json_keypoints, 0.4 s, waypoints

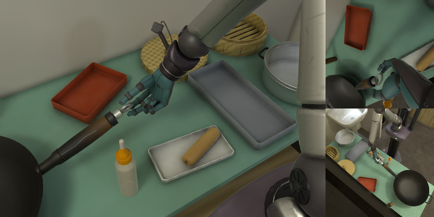R 512 103 1048, 0 95 -32, 28 -31 -91, 56, tips 15 11 124, 24 82 125, 6 82 125, -10 40 66, -22 39 59. Base. Camera 13 307 1620, 57 -36 -74, -52 -85 1
{"arm": {"points": [512.5, -10.5, 1086.3, 501.7, 114.9, 1082.1, 523.1, 91.3, 1012.9], "thumb": [14.7, 10.9, 124.0], "index": [23.9, 82.4, 125.0], "middle": [6.2, 82.0, 125.0], "ring": [-9.7, 40.2, 66.0], "little": [-21.7, 39.3, 59.2]}, "base": [0.0, 0.0, 0.000]}

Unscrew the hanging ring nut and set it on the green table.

{"arm": {"points": [512.1, -11.2, 1089.4, 525.5, 113.8, 1082.2, 499.2, 89.3, 1014.7], "thumb": [14.8, 11.0, 124.0], "index": [23.8, 82.3, 125.0], "middle": [5.5, 82.2, 124.9], "ring": [-9.7, 40.2, 66.1], "little": [-21.5, 39.3, 59.2]}, "base": [-0.1, 0.0, 0.000]}
